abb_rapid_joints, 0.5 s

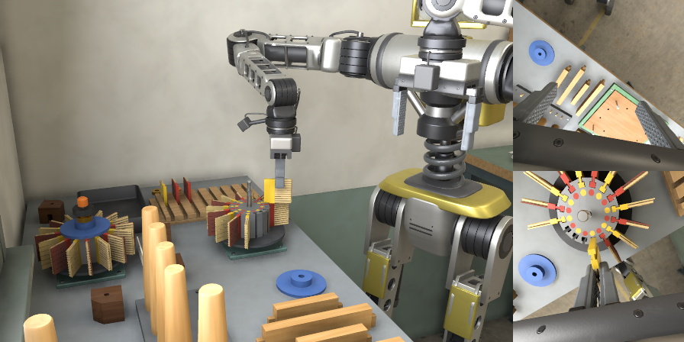R joints 96 67 -111 135 -99 78 114, 304 -235 158, 0 0 -100, -70 -71 0, 6. L joints 118 46 -94 113 -66 97 -112, 369 165 362, 0 0 -100, 0 100 0, 110. Torso joints 490. Base. Camera 1144 577 585, -65 -69 -32, -73 69 0
T_ROB_R: MoveAbsJ [96.3,67.1,-110.8,135.4,-99.4,77.9,113.6], vmax, fine, tool0;
T_ROB_R: g_MoveTo 6.0;
T_ROB_L: MoveAbsJ [118.4,45.8,-94.3,113.2,-65.5,96.9,-111.8], vmax, fine, tool0;
T_ROB_L: g_MoveTo 110.0;
Set_torso [490.0];
Set_base [0.0,0.0,0.0];

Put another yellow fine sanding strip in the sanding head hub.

T_ROB_R: MoveAbsJ [94.7,66.1,-111.1,134.6,-100.5,76.7,116.0], vmax, fine, tool0;
T_ROB_R: g_MoveTo 0.0;
